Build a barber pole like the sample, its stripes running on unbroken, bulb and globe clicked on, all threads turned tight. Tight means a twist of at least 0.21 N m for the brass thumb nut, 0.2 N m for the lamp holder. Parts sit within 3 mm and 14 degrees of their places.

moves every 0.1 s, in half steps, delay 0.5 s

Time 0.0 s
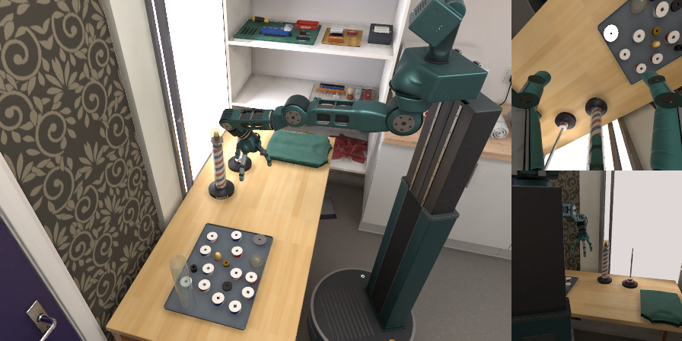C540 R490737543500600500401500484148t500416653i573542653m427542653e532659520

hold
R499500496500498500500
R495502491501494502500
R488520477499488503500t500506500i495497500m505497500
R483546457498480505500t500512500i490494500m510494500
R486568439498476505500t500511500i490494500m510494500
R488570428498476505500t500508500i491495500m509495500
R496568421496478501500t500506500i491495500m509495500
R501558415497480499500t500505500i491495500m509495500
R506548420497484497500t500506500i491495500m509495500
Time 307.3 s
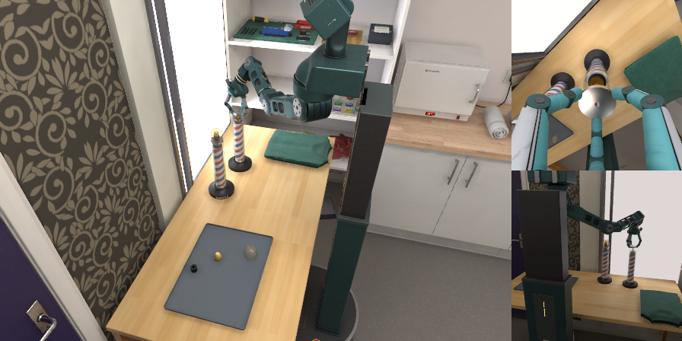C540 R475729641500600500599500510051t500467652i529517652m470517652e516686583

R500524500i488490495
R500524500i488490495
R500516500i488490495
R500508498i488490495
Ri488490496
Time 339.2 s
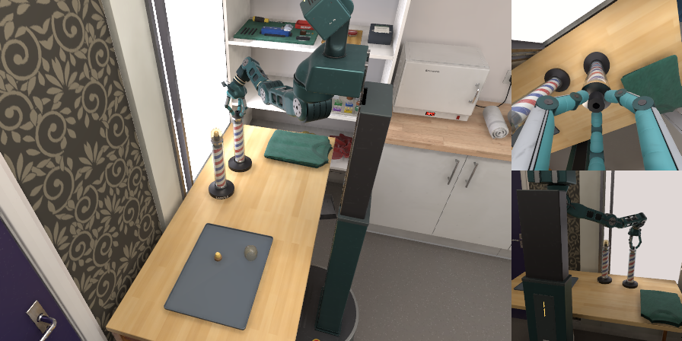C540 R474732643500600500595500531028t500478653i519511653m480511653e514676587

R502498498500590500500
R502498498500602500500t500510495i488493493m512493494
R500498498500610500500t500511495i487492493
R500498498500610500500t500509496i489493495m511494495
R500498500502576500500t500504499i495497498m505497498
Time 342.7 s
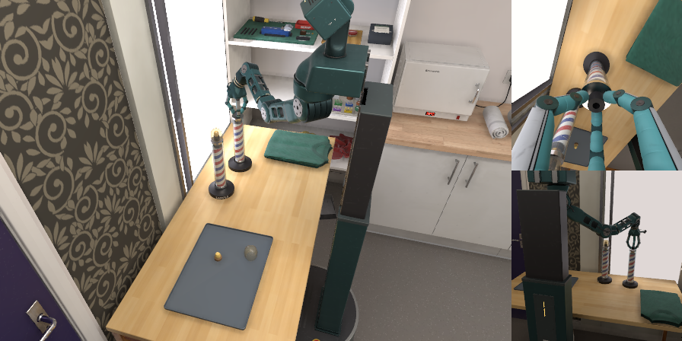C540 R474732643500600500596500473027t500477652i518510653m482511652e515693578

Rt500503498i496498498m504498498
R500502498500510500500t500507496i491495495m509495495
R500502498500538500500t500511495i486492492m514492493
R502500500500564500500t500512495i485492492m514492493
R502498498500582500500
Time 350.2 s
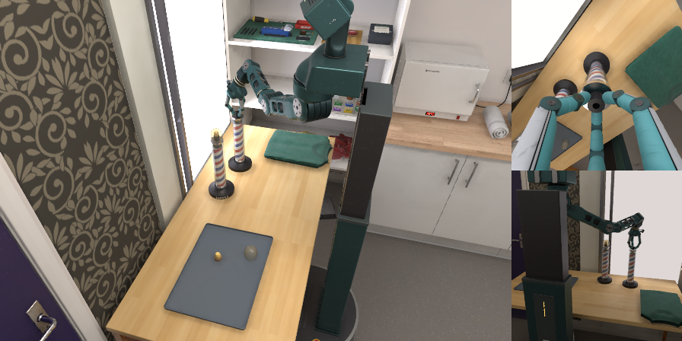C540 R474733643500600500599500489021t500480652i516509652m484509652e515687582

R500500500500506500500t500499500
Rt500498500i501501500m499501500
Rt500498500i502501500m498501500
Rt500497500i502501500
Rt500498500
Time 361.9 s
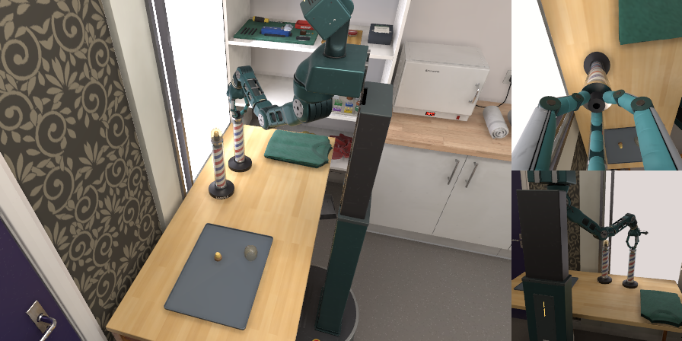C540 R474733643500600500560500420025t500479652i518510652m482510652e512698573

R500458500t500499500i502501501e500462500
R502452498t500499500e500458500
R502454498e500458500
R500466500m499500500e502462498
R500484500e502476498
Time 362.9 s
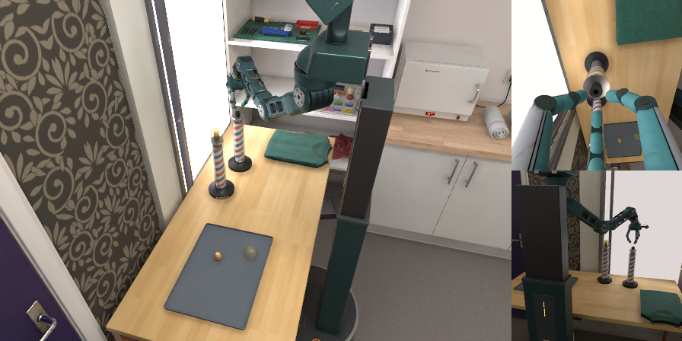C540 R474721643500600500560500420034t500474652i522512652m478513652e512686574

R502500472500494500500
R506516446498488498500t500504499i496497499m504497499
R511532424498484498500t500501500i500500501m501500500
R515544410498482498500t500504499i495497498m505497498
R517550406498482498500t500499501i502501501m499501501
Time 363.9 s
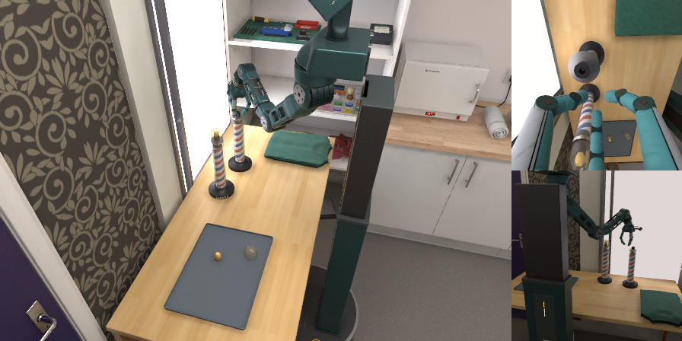C540 R476726628501600499568499427029t500477652i520511652m480511651e515698563

R513552406500482498500
R511552404500480500500
R507550404500480500500
R501550404500480500500
R493550404498478500500
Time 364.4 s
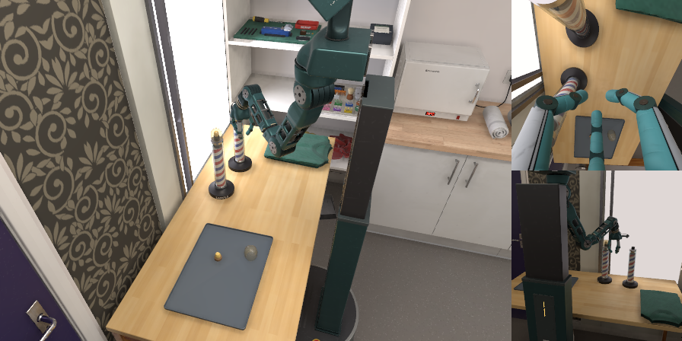C540 R481740603503600499579497439033t500475653i522512653m479512653e524713543

R487548404498476500500
R481548406498474502500
R475548406498474502500
R471550408498474502500
R467548408496474502500
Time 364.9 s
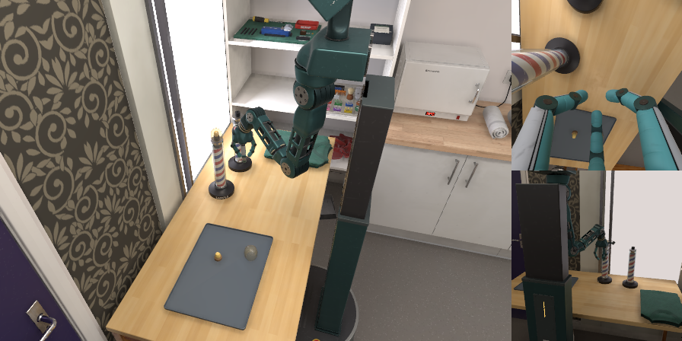C540 R483754577504600501589497455033t500475653i522513653m479512653e535720521

R467550408496474502500
R465548410496472502500
R467550410498472500500
R467548410498474500500
R469548408498474502500
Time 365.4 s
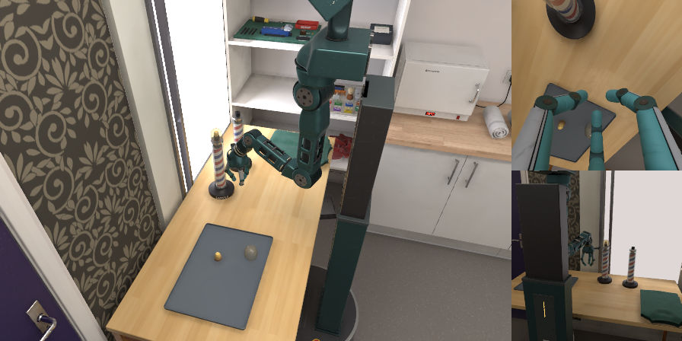C540 R477767552503600501597497477033t500475653i522513653m479512653e545721510

R471546406498472502500
R471546406498472502500
R471544406498474502500
R471542404498474504500
R471538406498476504500
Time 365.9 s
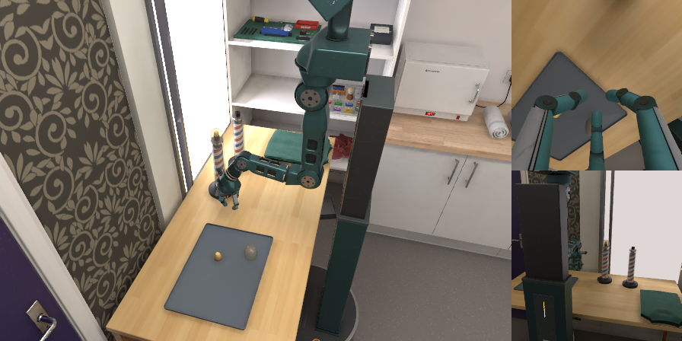C540 R469780527503600500600497502033t500475653i522513653m479512653e548721510

R475534414500478504500
R480526434500484504500
R486520454498488502500
R490518472
R494516484498496502500
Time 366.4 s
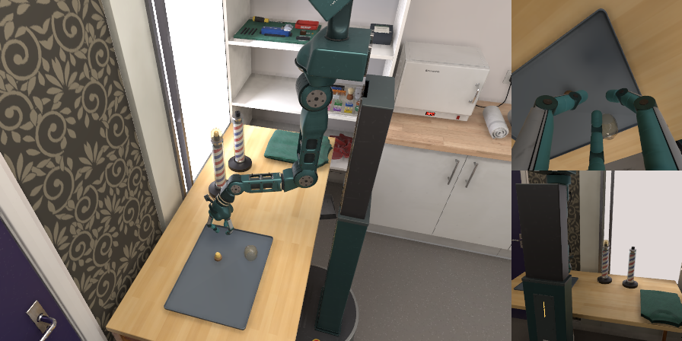C540 R461792502502600500596498527033t500475653i522513653m479512653e541721511

R496510494
R500504498
hold
hold
hold
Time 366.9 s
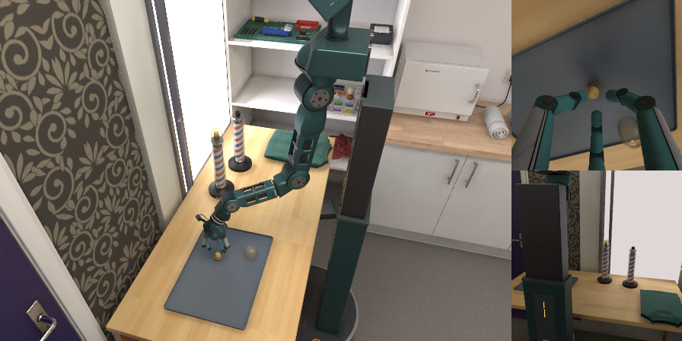C540 R457799486500600500592500540033t500475653i522513653m479512653e533720508

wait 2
R500508500502500498500
R500520500
R498528498
R498530500
R500524500
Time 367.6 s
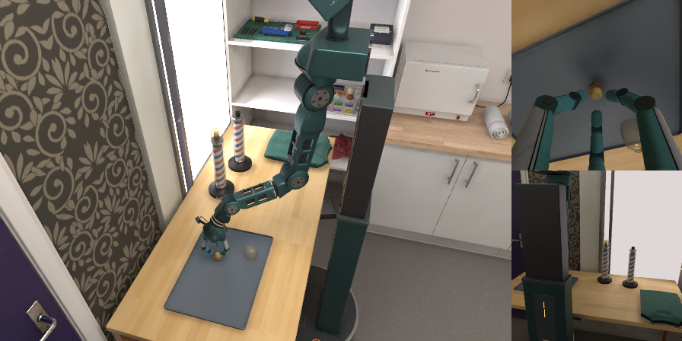C540 R456801485499600500591501541033t500475653i522513653m479512653e533720508

R502518500t500503500i497498500m503498500
Rt500509500i492496500m505497500
Rt500505500i495497500
Rt500505500i495497500m505497500
Rt500504500i496498500m505497500
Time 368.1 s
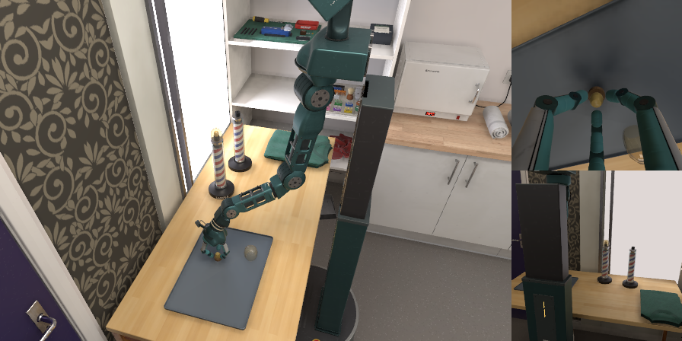C540 R456807485500600501591499541033t500475653i522513653m479512653e530720507

Rt500507497i490494495m509495495
Rt500514493i482489489m518490489
Rt500518490i477487484m522487485
Ri477487484m522487485
R498498500t500518490m523487485
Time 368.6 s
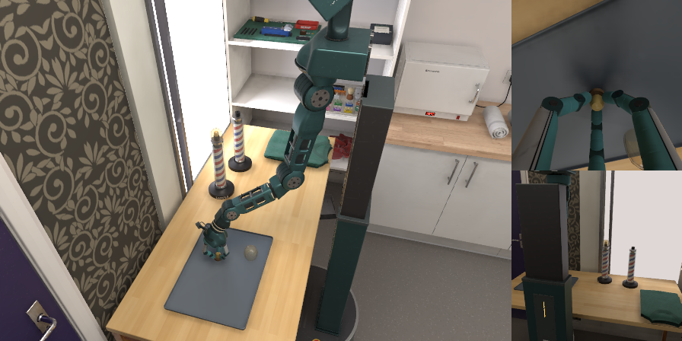C540 R456808485500600501591500541021t500482653i516509653m483510653e529720507

R500488500
R500474506
R508460532500504498500
R516450562500506498500
R523450586500508498500
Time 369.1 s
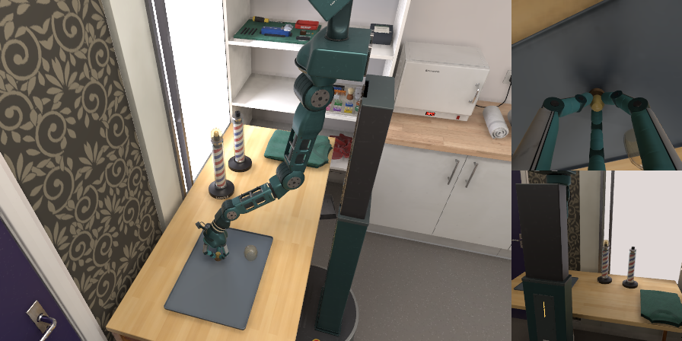C540 R456808485500600501591500541017t500484652i515508652m485509652e529720507

R527454598500510498500
R529456600500512498500
R529456598500512498500
R531454596500512498500
R531454596500512498500
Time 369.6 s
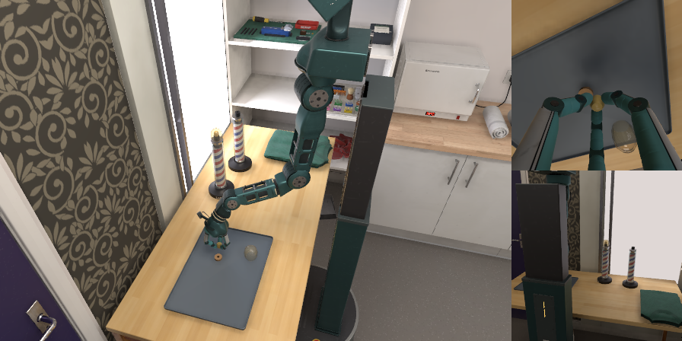C540 R458799494501600500593499538017t500484652i515508652m485509652e535721509

R533452596500512500500
R533450596500512500500
R535450594502512500500
R535450596502510500500
R535452596500510500500
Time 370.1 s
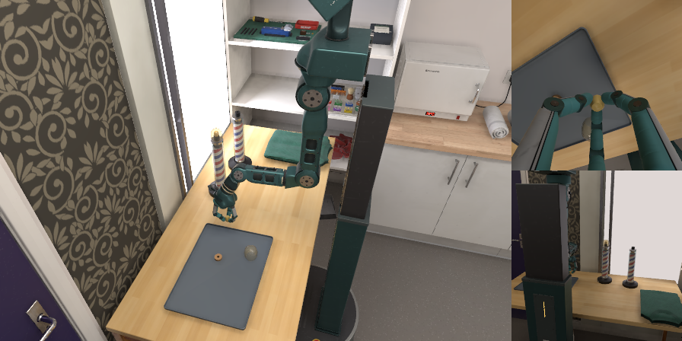C540 R466786520502600499596499528017t500484652i515508652m485509652e545721511

R535452596500510500500
R533452596502508500500
R529452598502506500500
R523454600502504498500
R517454602502504498500
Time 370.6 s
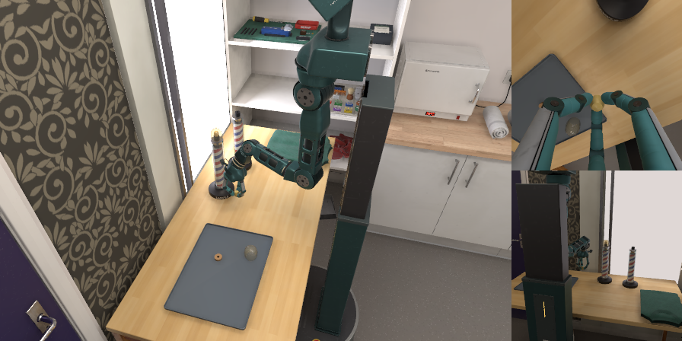C540 R476773545500600498598500518017t500484652i515508652m485509652e546721509

R511452602
R507450600
R501448600
R497446600
R493444598
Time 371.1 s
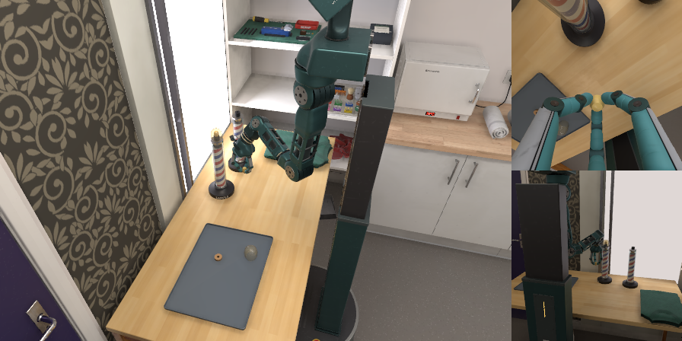C540 R483761571499600499599501512017t500484652i515508652m485509652e538721519

R491442596
R485440594
R483440592
R479440592
R477440590
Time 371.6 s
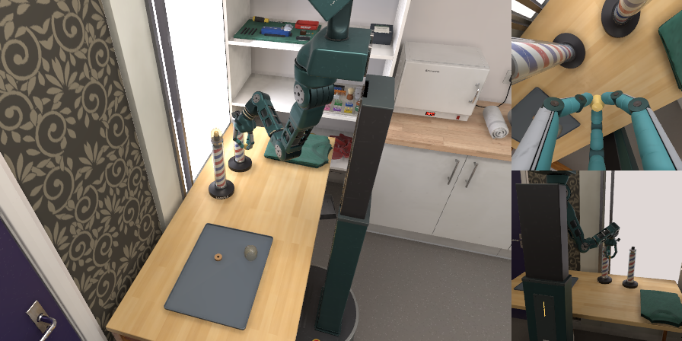C540 R484747598500600499599500511017t500484652i515508652m485509652e529714542

R477444586
R479450578
R484464560
R488480540504502500500
R492496524i477487484m523488485
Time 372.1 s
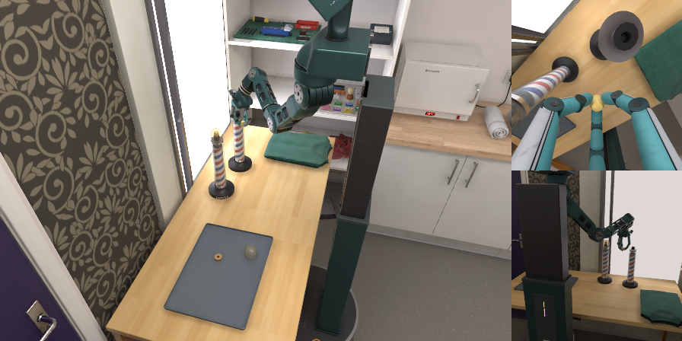C540 R480731623500600499599500511017t500484652i515508652m485509652e521698565

R494504514
R498504508m523488485
R500502504m523488486
Ri477487485m523488486
Rm523488486
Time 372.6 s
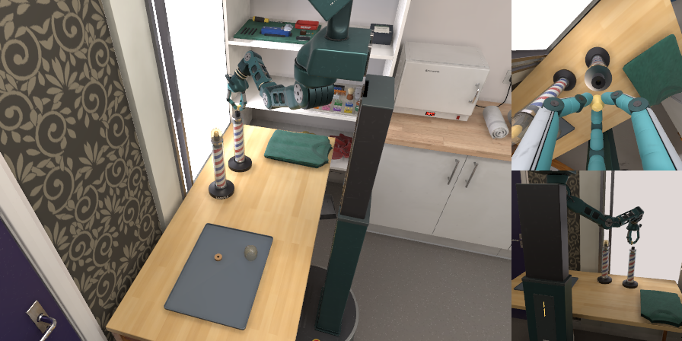C540 R476722639500600500599500510017t500484652i515508652m485509652e517678580

Rm523488485
Rm523488485
Rm523488486
Rm523488486
Rm523488486
Rm523488486
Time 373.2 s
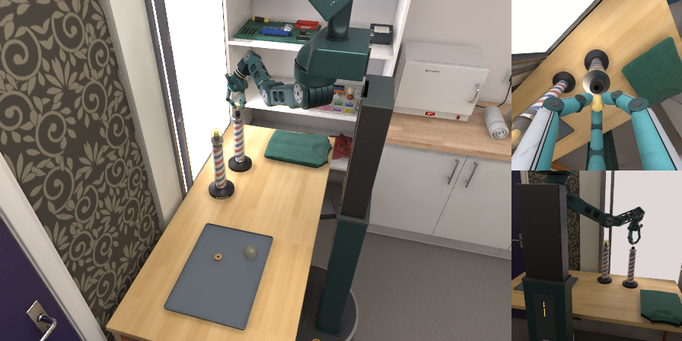C540 R475722641500600500599500510017t500484652i515508652m485509652e516676582

Rt500517491i478488486m522489487
R496504504t500515492i479489487m520490488
R492510508i480490488m519491489
R490512510t500514493i481490489m518491490
R492512510i481490489m518491490
R496514506i481490489m518492490
R498516502500500502500t500513493i482491489m518492490
R500518500i482491489m517492490
R500522500i482491490m517492490
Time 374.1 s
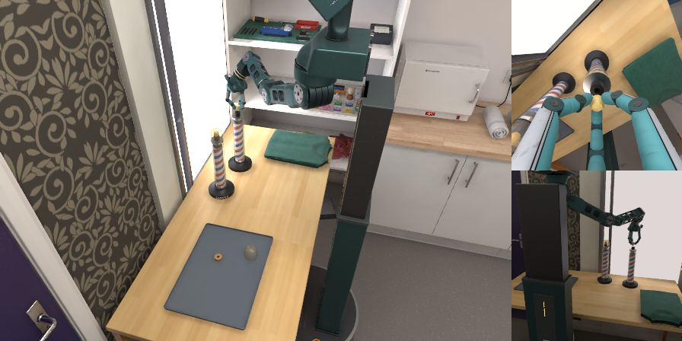C540 R474724642500600500599500510017t500484652i515508652m485509652e516674582

R500524500t500514493i481490489m519491490
R500534498t500517491i478488486m522489487
R500540498i477488486m522489487
R500542498i477487486m522487486
R500542500
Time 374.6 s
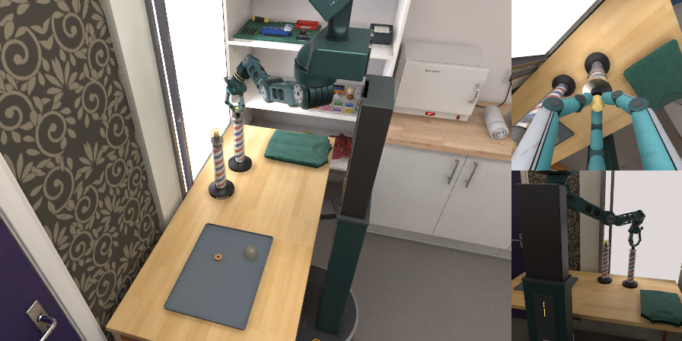C540 R473728643499600500599501510017t500484652i515508652m485509652e515672583

hold
hold
R500536498
R500530498
R500520500
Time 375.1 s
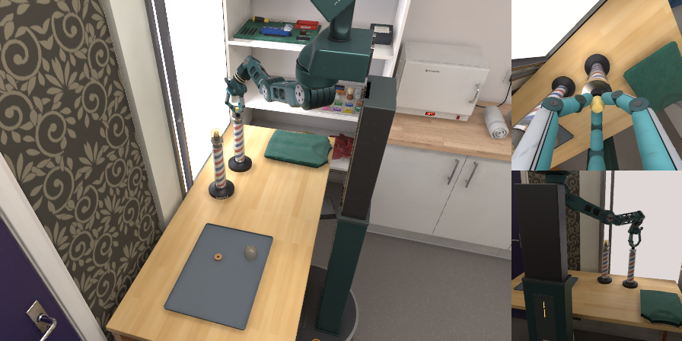C540 R473729643498600502599502510016t500485651i514508651m485509651e515671584

R500508498
R500500498
R500496498
R500494498
hold
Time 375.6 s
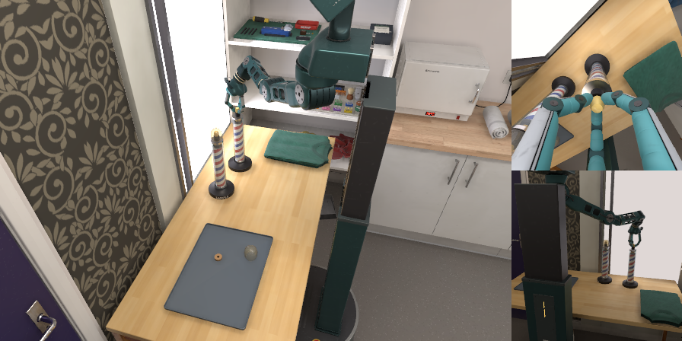C540 R473728643498600501599501510016t500484651i514508651m485509651e515672583

Rt500516492i479488487m520488488
Rt500518491i477487485m522487486
Rt500513493i482490489m517490490
Rt500505498i494496497m506496497
Rt500499500i501500500m499500500
Rt500499500
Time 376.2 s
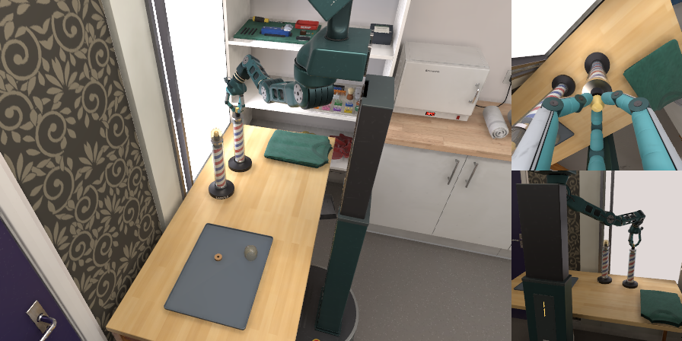C540 R473728643499600500599501510017t500484652i515508652m485509651e515673583

Rt500498500i501501500m499501500
Rt500498499i501501499m498501499
Rm499501499
R504496494498498498500t500493500i506503500m494504500
R512492482496496498500t500487501i511506501m489507501
R526502456494492498500t500483501i515508501m485509501
R538520430492490496500t500484501i514508501m486508501
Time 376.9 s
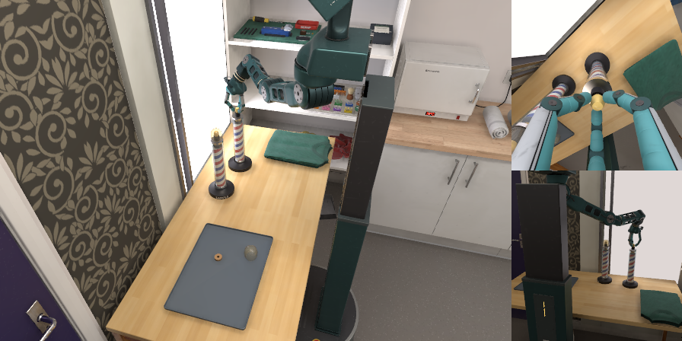C540 R473727643499600500599501510022t500481652i517510652m483510652e515672583

R545536414492488496500t500490500i509505500
R543544408494486496500
R539552404494488496500
R531556404496490496500
R525556404498490496500
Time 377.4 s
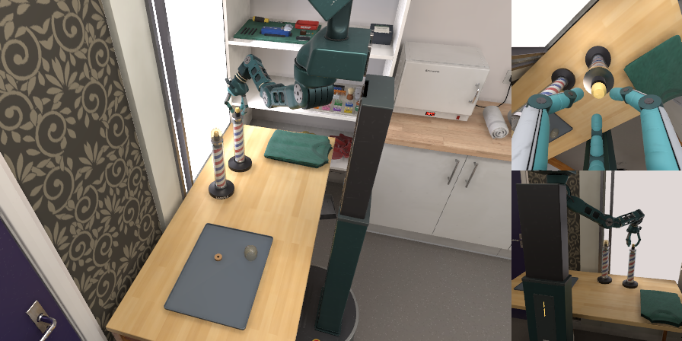C540 R477727637501600497599500514053t500465652i530517653m470517652e517677581

R519554402498490496500
R513552400498490498500
R509552398500490500500
R505548398500490500500
R501544398500490500500
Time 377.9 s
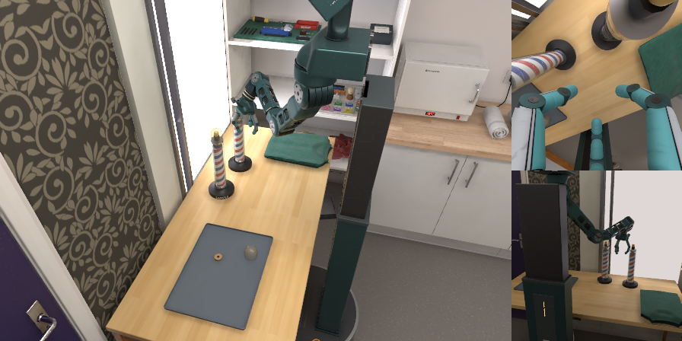C540 R487740612504600494597497525067t500458652i536521653m464521653e523700564

R497542396498488500500
R493542396498486500500
R489540396498484500500
R485540396498482500500
R483540396498480500500
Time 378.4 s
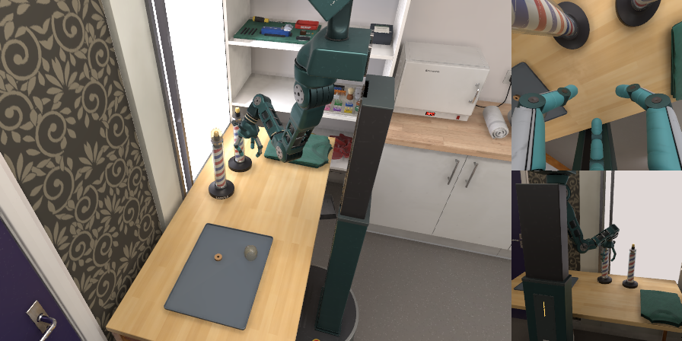C540 R490753585506600495594496534067t500458652i536521653m464521653e530715540

R481540396498480498500
R481542398498480498500
R483544398498478498500
R487544398500478500500
R491546396500478500500
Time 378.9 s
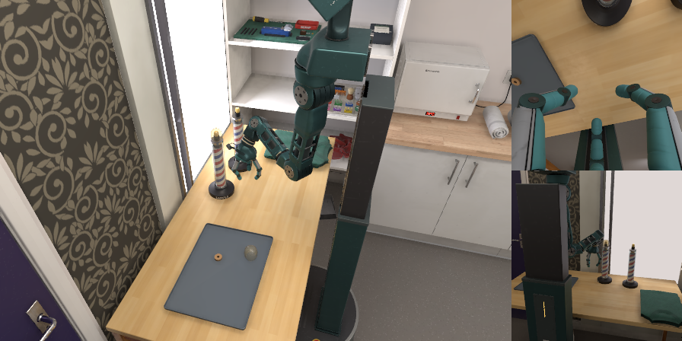C540 R487764557507600495588496547067t500458652i536521653m464521653e537720519

R497546396500478502500
R503544396500478502500
R509542396500478504500
R515540396500478508500
R523536398500480510500
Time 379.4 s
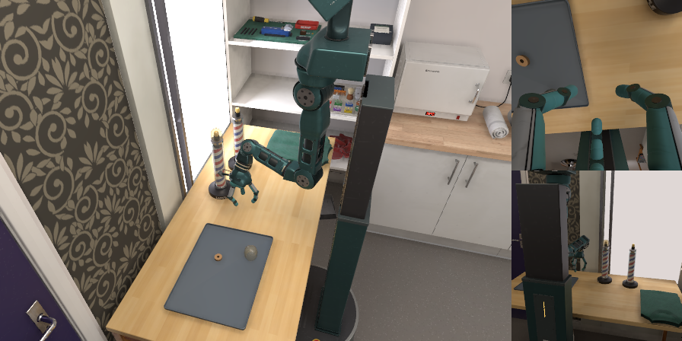C540 R483775530511599497577494564067t500458652i536521653m464521653e546721509

R527534406498484512500
R524528428498488510500
R520522450496492508500
R512518470496494506500
R508518484
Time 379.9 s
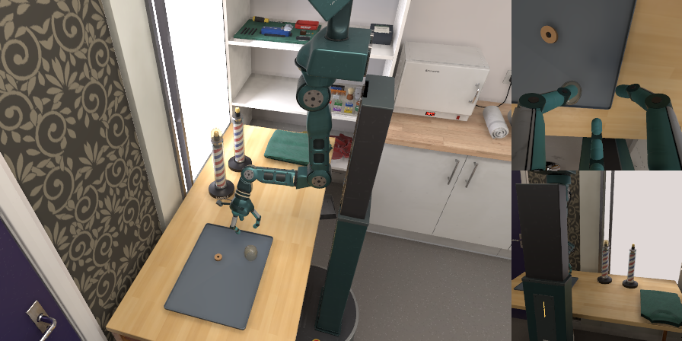C540 R485787502508600501562495578067t500458652i536521653m464521653e556720509

R504510492498498502500
hold
hold
hold
hold
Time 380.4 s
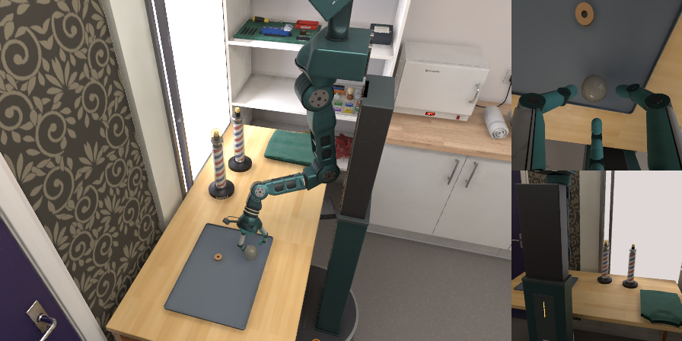C540 R490793488500600500555499584067t500458652i536521653m464521653e562719515

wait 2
R496514500
R496530500
R496544500502502500500
R500548500
R500538500500500500500
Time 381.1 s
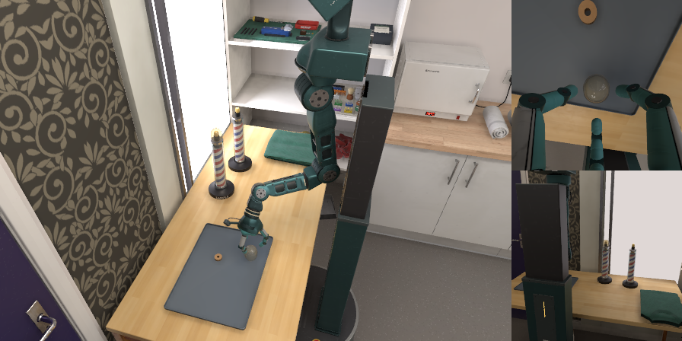C540 R491794487500600500554500584067t500458652i536521653m464521653e563719515

R500522500t500503500i497498500m503499500
R500510500t500508500i492496500m507496500
Rt500503500i498499500m502499500
Rt500505499i493496498m507496498
Rt500502500i498499500m502499500
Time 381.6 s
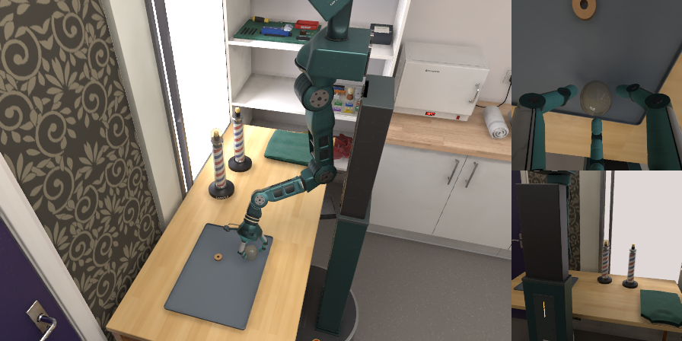C540 R490803487500600501555499583067t500458652i536521653m464521653e559719515

Rt500504500i496498500m504498500
Ri496498499m504498499
Rt500509497i488493496m512493496
Rt500514495i482489492m519489492
R500498500t500514495
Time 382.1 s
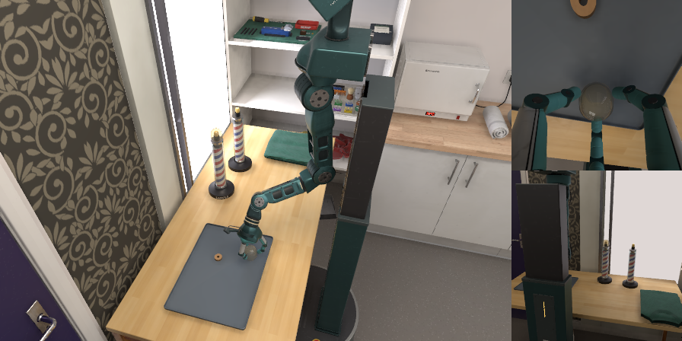C540 R490805487500600500555500584054t500464652i530517652m469518652e558720514

R500484500i482490493
R498470506500502500500
R488456532500508498500
R478448562502516496500
R473448586502522496500
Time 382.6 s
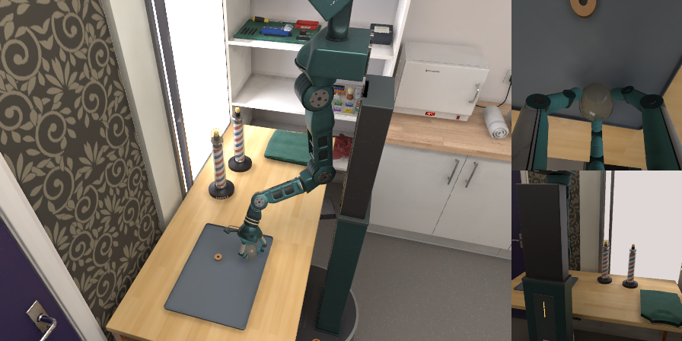C540 R490805487500600500555500584050t500466652i528516652m471517652e558720514

R473450598502526496500
R477450600502526496500
R485450602502526498500
R493450602502526498500
R497448602500526500500
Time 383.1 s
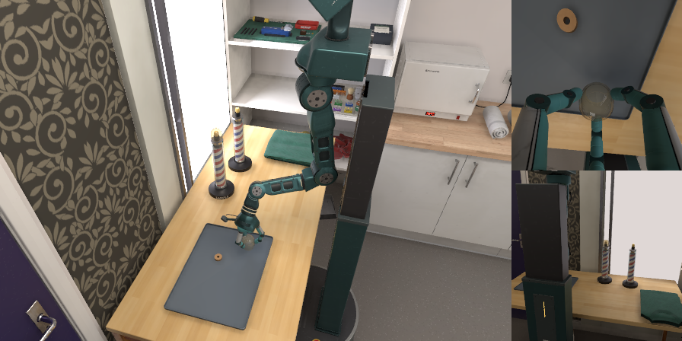C540 R487795496501600500561499579050t500466652i528516652m471517652e560719512

R499446600500524500500
R505446600502524502500
R507446600502522502500
R511446600502520500500
R511446600502518500500
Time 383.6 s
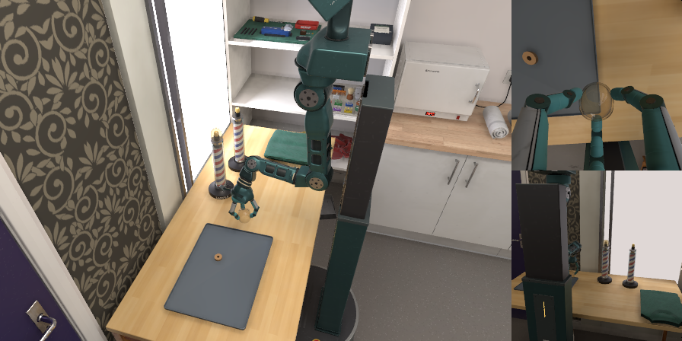C540 R483782522503600500578498562050t500466652i528516652m471517652e556720506

R513448600502518500500
R511448600502516500500
R507446600500514500500
R501446598500510500500
R497444598500508500500
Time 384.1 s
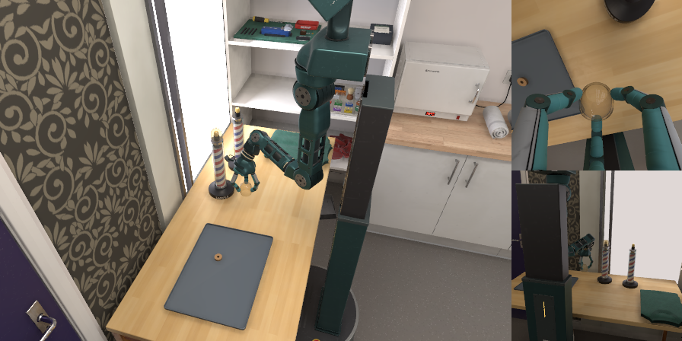C540 R485768549501600499589499545050t500466652i528516652m471517652e546721509

R493442596498506498500
R491438594498506498500
R487436592
R481434590500504500500
R479432588498504500500
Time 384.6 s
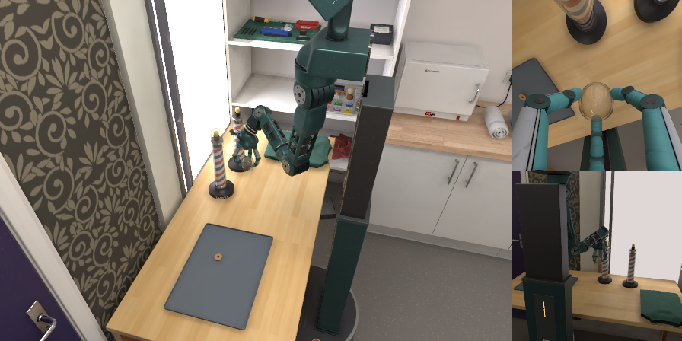C540 R487753575500600499594500533050t500466652i528516652m471517652e535719525

R477432586498506500500
R473430584500506500500
R473430584500506500500
R473434586500508502500
R473438590502512502500
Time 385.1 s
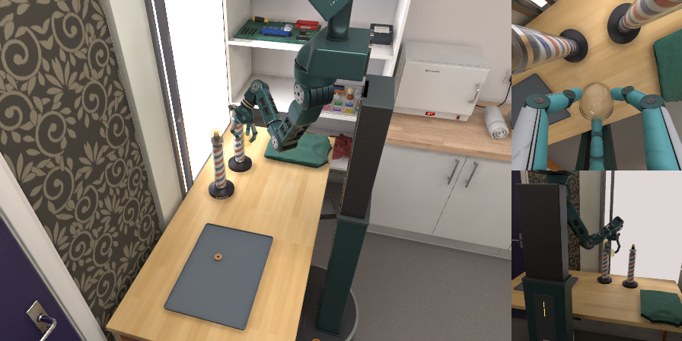C540 R484737600501600497596500529050t500466652i528516652m471517652e525709550

R477448592504514502500
R481458588506514502500
R490476570506514500500
R496492550506510500500
R498506530506506500500
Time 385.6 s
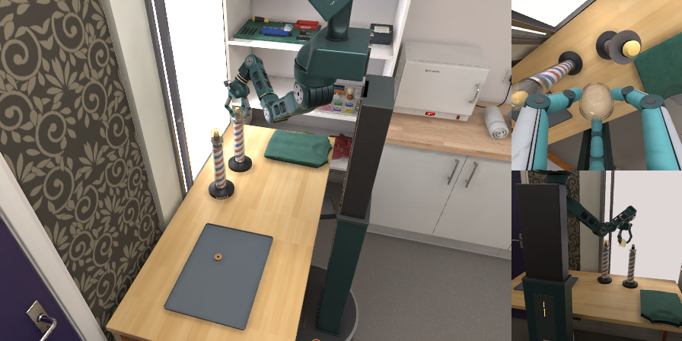C540 R477719623500600495597501523050t500466652i528516652m471517652e518690572

R500510518504504500500
R500508510
hold
R500502500
hold
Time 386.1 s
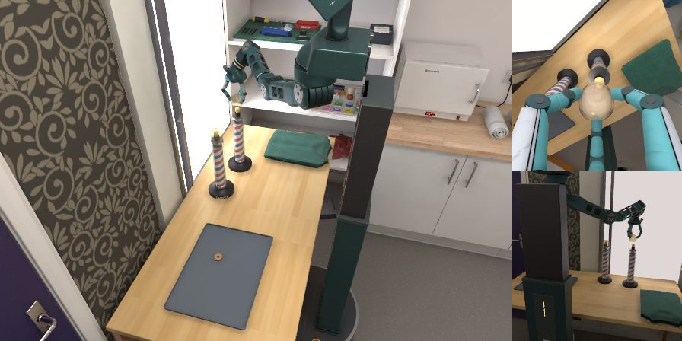C540 R474712642500600499599500512050t500466652i528516652m471517652e515670584

hold
hold
hold
R500510500
R500522500
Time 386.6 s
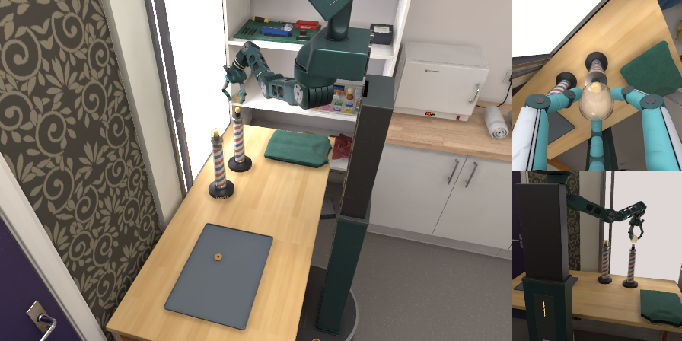C540 R474713643500600500599500510050t500466652i528516652m471517652e515668585

R500540498
R498552500
R498552500
R500544500
R500536500
R500528500
R500524498
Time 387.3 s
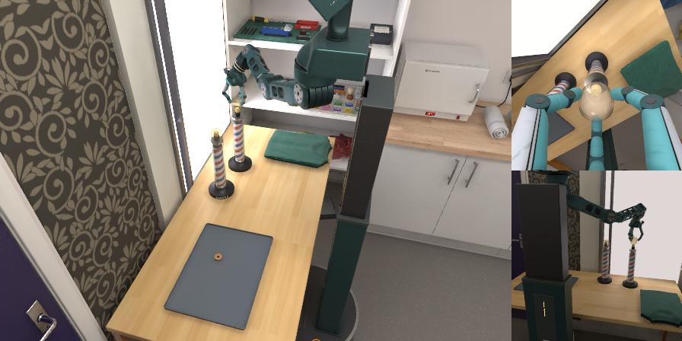C540 R474718643500600500599500511050t500466652i528516652m471517652e515670584

R500532498
R500540500
R500544500
R500542500
hold
